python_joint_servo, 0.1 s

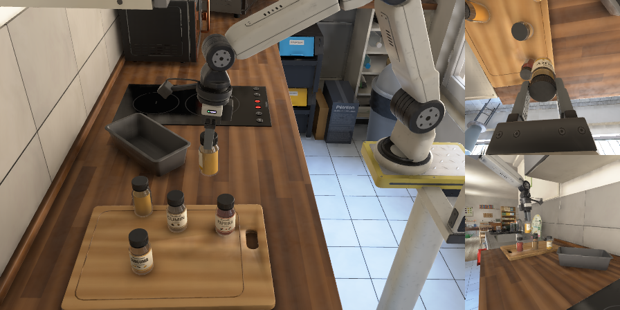R joints -13 21 94 -1 59 13, 583 102 1138, 10 1 -99, 0 -100 -1, 36. Camera 546 858 1627, -2 -82 -58, -100 0 2
arm.servo_j([-0.220, 0.370, 1.637, -0.020, 1.031, 0.229])
arm.gripper.move(0.036)

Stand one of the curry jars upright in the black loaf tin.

arm.servo_j([-0.106, 0.450, 1.520, -0.010, 1.065, 0.111])
arm.gripper.move(0.026)
